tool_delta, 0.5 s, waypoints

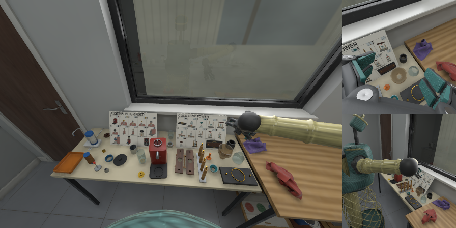R 412 497 504, 33 75 57, 69 23 -69, 112. Base. Camera 842, 0 60 80, 100 0 0

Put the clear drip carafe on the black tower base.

R447607654504494462500
